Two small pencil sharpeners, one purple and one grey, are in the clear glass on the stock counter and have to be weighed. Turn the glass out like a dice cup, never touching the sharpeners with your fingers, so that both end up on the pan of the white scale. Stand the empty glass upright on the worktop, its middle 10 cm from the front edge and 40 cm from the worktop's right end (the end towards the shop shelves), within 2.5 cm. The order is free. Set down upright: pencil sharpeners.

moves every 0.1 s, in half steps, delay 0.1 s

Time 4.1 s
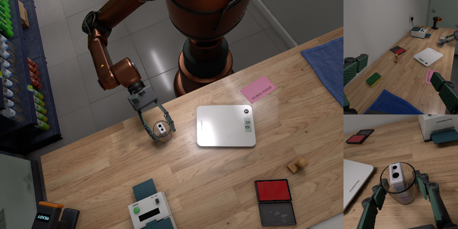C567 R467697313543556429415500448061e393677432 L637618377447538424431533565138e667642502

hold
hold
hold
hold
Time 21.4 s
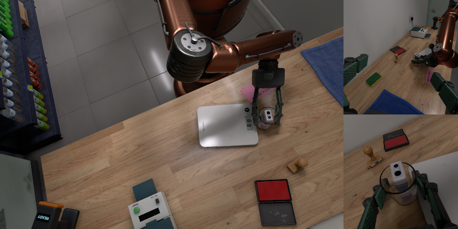C567 R562695320500556417400500501061e496616337 L637618377447538424431533565138e667642502

R504456501506502503500
R503448503513504501500
R499450501527512498500
R494454503540516497500
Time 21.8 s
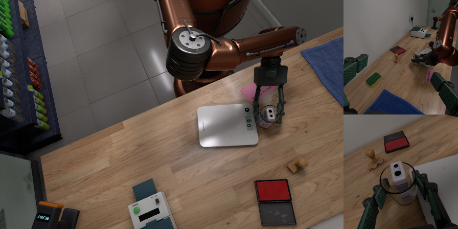C567 R563690320498558419400499501061e495613337 L637618377447538424431533565138e667642502

R489462503549522495500
R486468506552524492500
R482474507552526492500e450484499
R479480510552528489500
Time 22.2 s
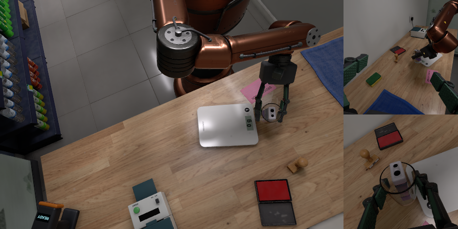C567 R561684321492575434401499511061e488609337 L637618377447538424431533565138e667642502

R475486512551530488500
R470490510551530485500
R466494512549530484500
R461496512549530484500
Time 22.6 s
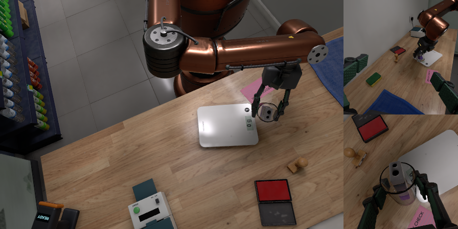C567 R558682322488590458403499526061e481609337 L637618377447538424431533565138e667642502

R456500513549532481500
R454504516548532480500
R451510516546532478500
R448514516544532475500
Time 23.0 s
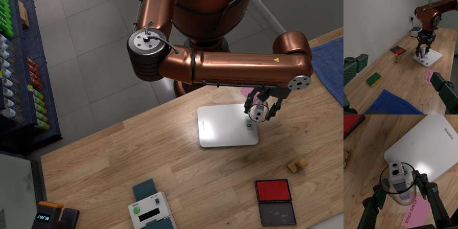C567 R552682324492598484409499541061e470611337 L637618377447538424431533565138e667642502

R448518516544532473500
R448522516542534471500
R449526515542534471500
R452528515541534470500
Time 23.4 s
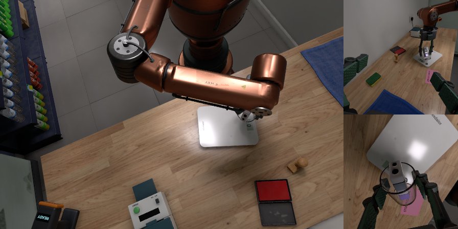C567 R544685326505600508417500556061e456615339 L637618377447538424431533565138e667642502

R458530512539532466500
R463532512536532466500
R472530509532530467500
R480526506528528471500
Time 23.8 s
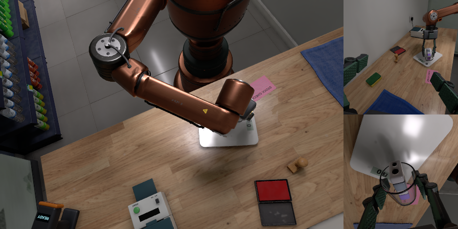C567 R538690328524594526428500569061e441619344 L637618377447538424431533565138e667642502

R489520503521522476500
R496514501515518481500
R497510500
hold
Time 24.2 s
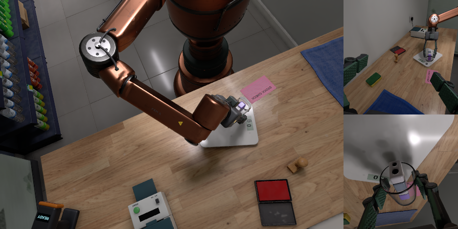C567 R535694329540585533437500578061e433622348 L637618377447538424431533565138e667642502

hold
hold
hold
hold
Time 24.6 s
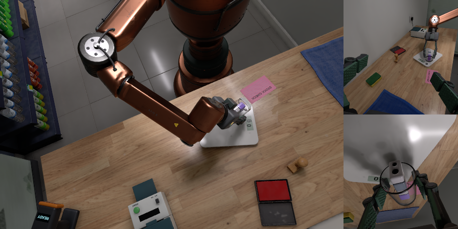C567 R535695329543584534439500579061e432622348 L637618377447538424431533565138e667642502

hold
R500496503
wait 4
R499500501503500497500
R499504501503500494500
R500510500506500491500
R501512501506500491500
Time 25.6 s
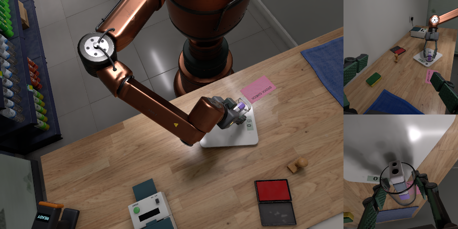C567 R535695329544583534439499579061e431622348 L637618377447538424431533565138e667642502

R501514501507500490500
R501514501507500490500
R501512501507500490500
R501514501507500490500
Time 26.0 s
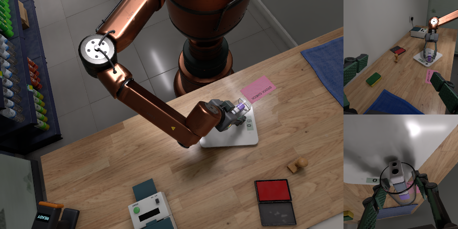C567 R535697329547580537439500579061e431625349 L637618377447538424431533565138e667642502

R500498500500500500500
R499498501499500501500
hold
R499498501
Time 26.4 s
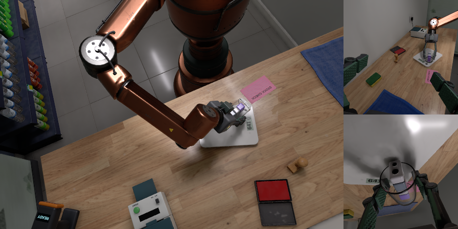C567 R535698329549579538439500579061e431625349 L637618377447538424431533565138e667642502

hold
hold
R500498500503500497500
R501494499507500490500
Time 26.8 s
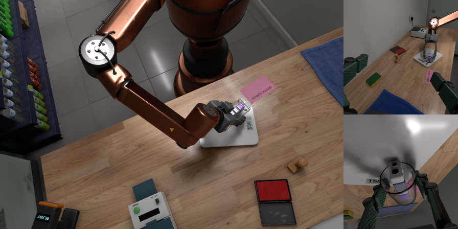C567 R535698329549579538439500579061e431625349 L637618377447538424431533565138e667642502

R500492497511500483500
R497490497515500479500
R494492494517500477500
R493492496518500479500
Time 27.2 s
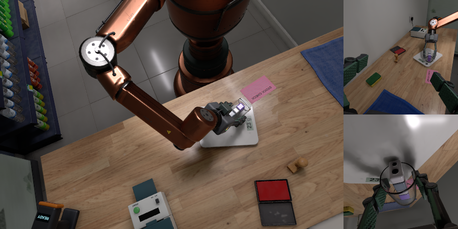C567 R535697329553574541439500579061e430627349 L637618377447538424431533565138e667642502

R494492494515500479500
R493494496514500480500
R494494497513500481500
R496494496514502483500
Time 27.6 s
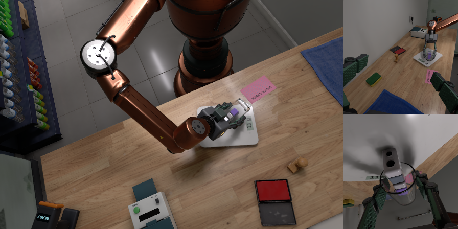C567 R534696328561564547439500579061e428631350 L637618377447538424431533565138e667642502

R497494497514502483500
R501496501511500486500
R509496508508500489500
R523496520506500491500
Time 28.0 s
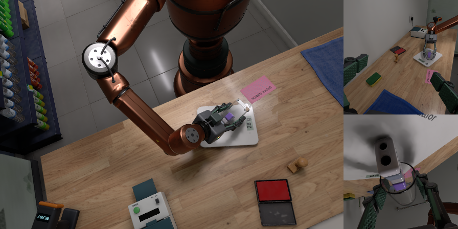C567 R534696328566555551439500579061e428634351 L637618377447538424431533565138e667642502

R536496529506500494500
R549496539
R554494542503500497500
R544484535501500496500
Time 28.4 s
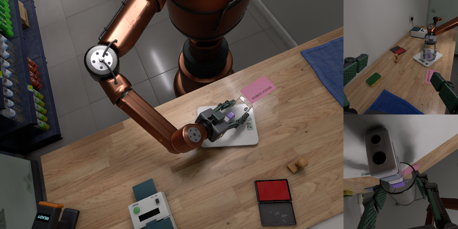C567 R538696331568551552439500579061e428636350 L637618377447538424431533565138e667642502

R530470524501500496500
R510442510501500496500
R493424496
R474428483
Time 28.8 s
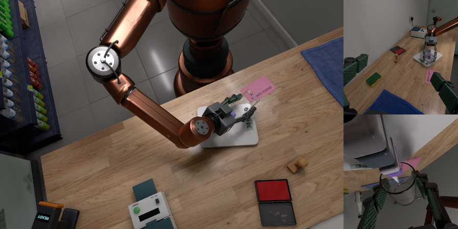C567 R544692335569549553439500579061e429636350 L637618377447538424431533565138e667642502

R463448472
R466470475
hold
hold
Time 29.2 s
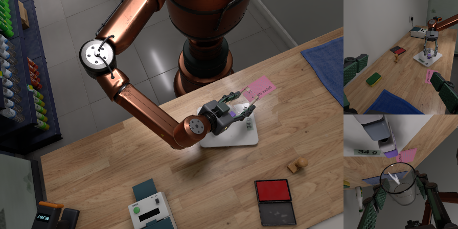C567 R540683332569549553439500579061e427631351 L637618377447538424431533565138e667642502

hold
hold
hold
R491504494
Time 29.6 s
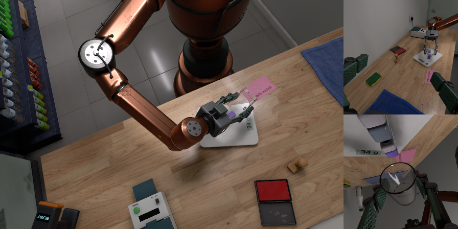C567 R539683332569549553439500579061e427631351 L637618377447538424431533565138e667642502

R484510490499500501500
R484518490
R493520496
R507518507
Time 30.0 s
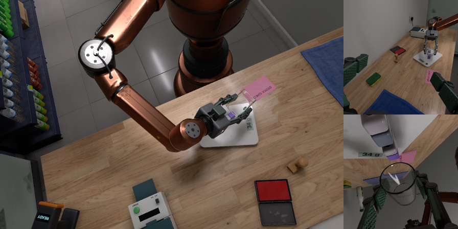C567 R537684330569549553439500579061e426631351 L637618377447538424431533565138e667642502

R523516517
R533526526
R537536531
R533528526501500501500
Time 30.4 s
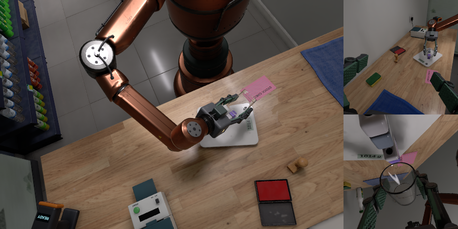C567 R539685332569550553439501579061e427632351 L637618377447538424431533565138e667642502

R527496521
R520460517
R516444515
R510452507
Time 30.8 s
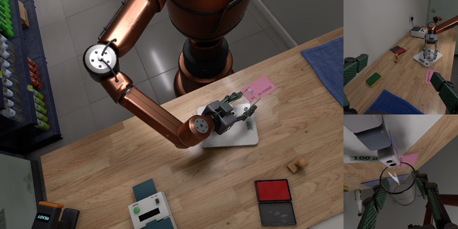C567 R543688335569550553439500579061e429634350 L637618377447538424431533565138e667642502

hold
hold
hold
hold
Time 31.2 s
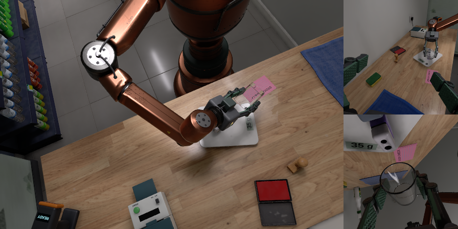C567 R545682336568550553439500579061e429631350 L637618377447538424431533565138e667642502

hold
R479500485501500496500
R456502468504500493500
R437504453507500490500
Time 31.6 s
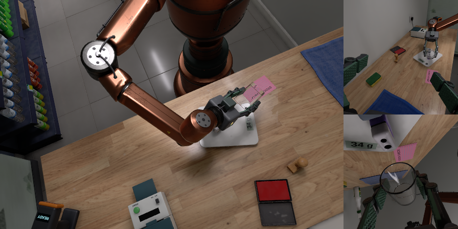C567 R545682336569550553439500579061e428631350 L637618377447538424431533565138e667642502

R429506447508500489500
R427506446508500489500
R430508448507500490500
R446520458
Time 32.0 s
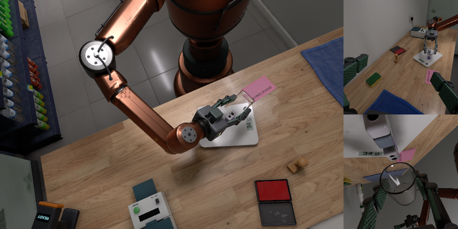C567 R535683329571544555439500579061e426633352 L637618377447538424431533565138e667642502

R460534469504500496500
R469534478
R469524478
R467512476
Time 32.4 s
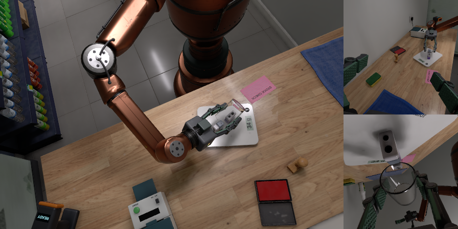C567 R527687323573540556439500579061e426636352 L637618377447538424431533565138e667642502

R466506475
R464504474
R464504474
R469502478
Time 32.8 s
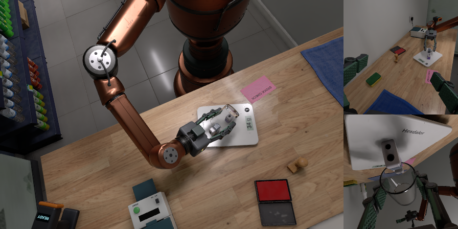C567 R522689319573540556439500579061e426637352 L637618377447538424431533565138e667642502

R477496483
R493474496e497478500
R509450508
R513450510
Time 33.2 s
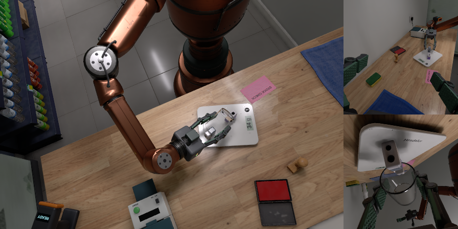C567 R518689316573540556439500579061e427638352 L637618377447538424431533565138e667642502

R510464510
R504484504
hold
hold
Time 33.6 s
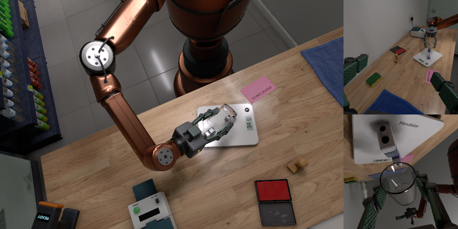C567 R520682317572541556439500579061e426633352 L637618377447538424431533565138e667642502

hold
R487504490500504500500
R476512482500508500500
R473518479
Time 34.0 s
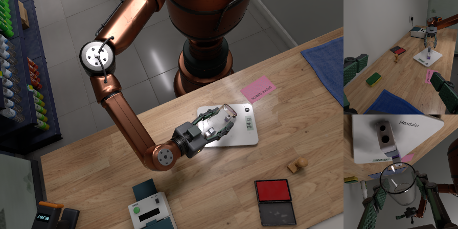C567 R520682317573540556439500579061e426633352 L637618377447538424431533565138e667642502

R483522489
R504516504
R523516517
R534528525500500500500
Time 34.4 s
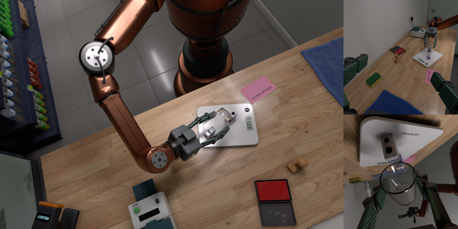C567 R517685315575540553442500581061e425634352 L637618377447538424431533565138e667642502

R537540528
R533530524
R530494521
R520458517
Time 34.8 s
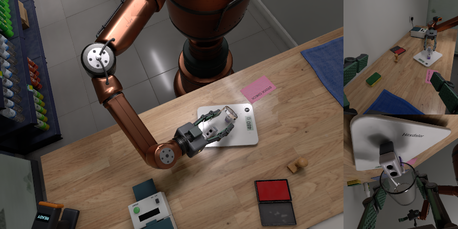C567 R522690318574540553442500581061e425636352 L637619377447538424431532565138e667642502

R514442514
R507452507
hold
hold
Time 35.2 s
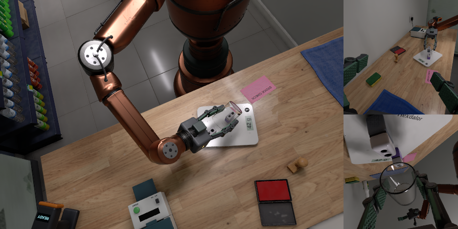C567 R525683320575540553442500581061e424633353 L637618377447538424431533565138e667642502

hold
hold
R501498501
hold
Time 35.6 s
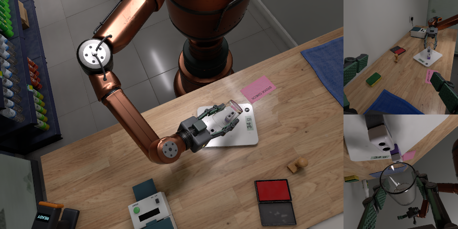C567 R525682320575540553442500581061e424632353 L637618377447538424431533565138e667642502

hold
R497490500497500503500
R492482500493498510500
R482474499486494520500
R469472498478492531500
R446474495468488541500
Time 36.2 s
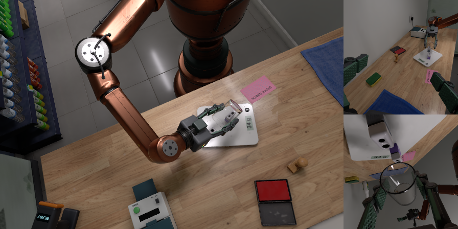C567 R524680320573544553441500581061e424629353 L637618377447538424431533565138e667642502

R424478490460486550500
R398484487454484556500
R381488484451484559500
R364494482448484559500
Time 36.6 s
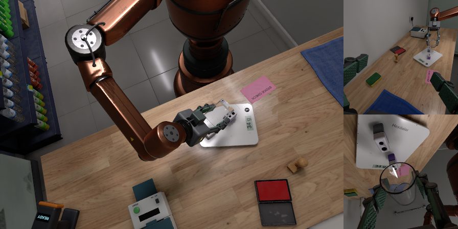C567 R515677319556569546436500577061e422618355 L637618377447538424431533565138e667642502

R357500480447484557500
R347504479445484556500
R344508479445484556500
R341510479444484554500
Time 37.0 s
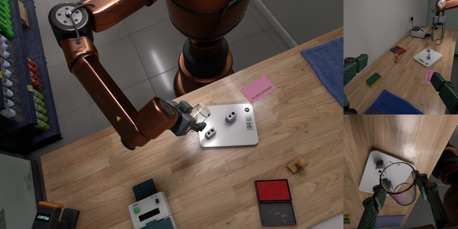C567 R494677317528592527430501571061e417606362 L637618377447538424431533565138e667642502

R343512481444484552500
R346514481443484550500
R348516481443484550500
R356518482441484549500
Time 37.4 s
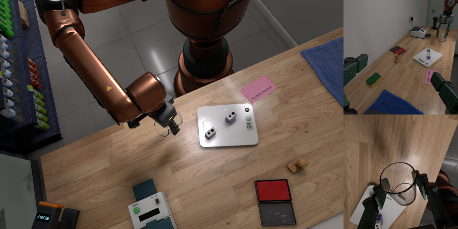C567 R470679313500600499424501565061e411594374 L637618377447538424431533565138e667642502

R365522483440484547500e487440571
R380526486438482546500
R392530487437482545500
R409534490437484545500
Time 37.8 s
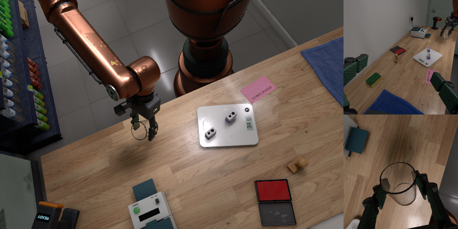C567 R449683310476591467419500558061e408584386 L637618377447538424431533565138e667642502

R428538491438484540500
R449542492444486535500
R470544493452488526500
R487544496468492516500
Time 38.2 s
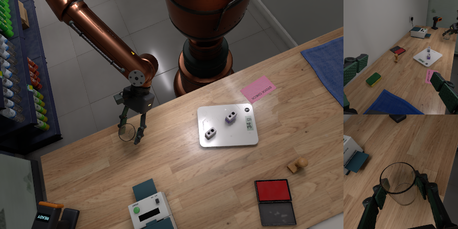C567 R436689309462569438414499551061e409583386 L637618377447538424431533565138e667642502

R497542497
R500536500
R501528501
R500518503
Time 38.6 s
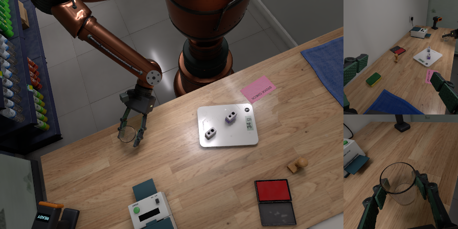C567 R434696308461557428412500548061e410590378 L637618377447538424431533565138e667642502

hold
R500508503
hold
hold
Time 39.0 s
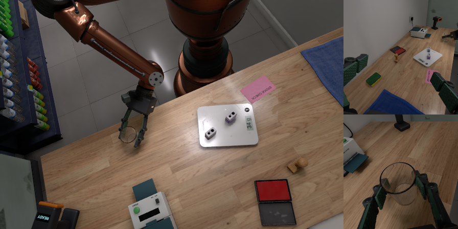C567 R434697308460556427412499548061e410592377 L637618377447538424431533565138e667642502

R500500500500500500500
hold
hold
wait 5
R500500500500500500527
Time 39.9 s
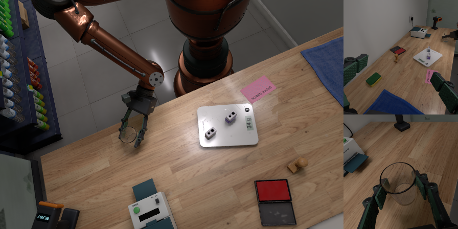C567 R434697308460556427412499548061e410592377 L637618377447538424431533565138e667642502

hold
hold
hold
hold
